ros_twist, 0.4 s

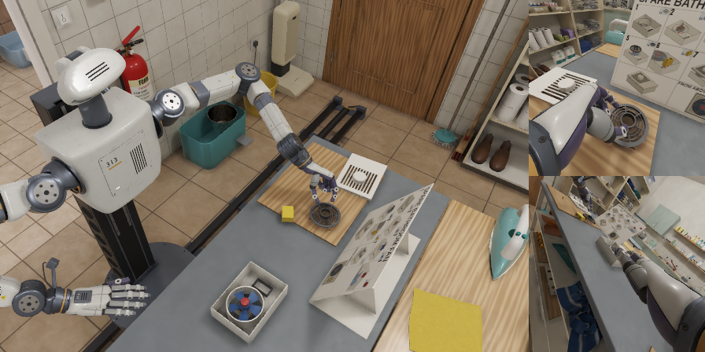R 329 -274 95, 27 27 -92, 66 65 39, 29, tips 55 104 74, 27 143 97, 5 153 102, -17 142 101, -40 123 85. L 590 410 77, 45 -46 -76, -71 -70 0, 23, tips 15 -20 124, 16 -73 125, 6 -43 73, -10 -40 65, -22 -39 59. Base. Camera 922 -442 1156, -39 56 -74, 81 58 2

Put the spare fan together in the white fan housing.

right_twist: {linear: {x: 0.000, y: 0.000, z: 0.000}, angular: {x: 0.00, y: 0.00, z: 0.00}}
right_gripper: {position: 0.029}
right_thumb: {thumb_x: 0.000, thumb_y: 0.000, thumb_z: 0.000}
right_index: {index_x: 0.000, index_y: 0.000, index_z: 0.000}
right_middle: {middle_x: 0.000, middle_y: 0.000, middle_z: 0.000}
right_ring: {ring_x: 0.000, ring_y: 0.000, ring_z: 0.000}
right_little: {little_x: 0.000, little_y: 0.000, little_z: 0.000}
left_twist: {linear: {x: 0.015, y: -0.015, z: -0.022}, angular: {x: 0.00, y: 0.01, z: 0.01}}
left_gripper: {position: 0.034}
left_thumb: {thumb_x: 0.000, thumb_y: 0.006, thumb_z: 0.000}
left_index: {index_x: 0.000, index_y: -0.005, index_z: 0.000}
left_middle: {middle_x: 0.000, middle_y: 0.000, middle_z: 0.000}
left_ring: {ring_x: 0.000, ring_y: 0.000, ring_z: 0.002}
left_little: {little_x: -0.001, little_y: 0.000, little_z: 0.003}
cmd_vel: {linear: {x: 0.000, y: 0.000}, angular: {z: 0.000}}
